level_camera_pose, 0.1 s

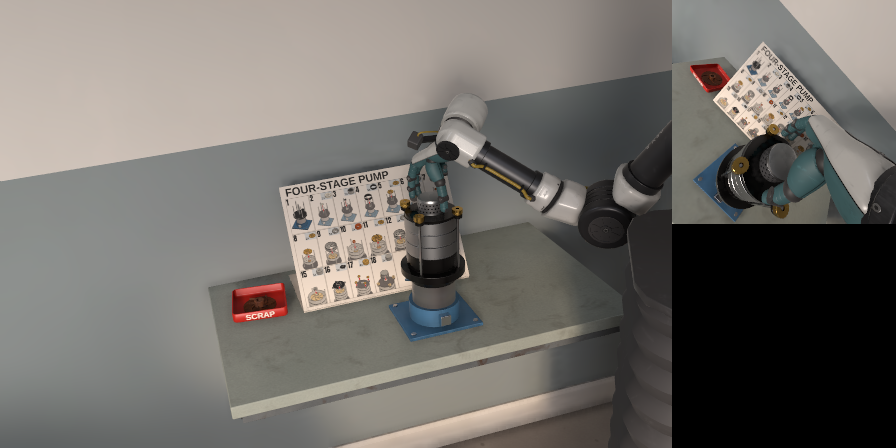R 142 588 1340, 0 100 0, -48 0 88, 87, tips 15 -5 124, 24 96 126, 7 98 125, -10 40 61, -22 40 55. Base. Camera 880, -4 43 90, 100 9 0
R535647585500600500452500588087t500500500i500500500m500500500r500500500l500500500 B500500500

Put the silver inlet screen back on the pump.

R536647585500600500452500588084t500502500i500500499m500498499r500500501l501499504
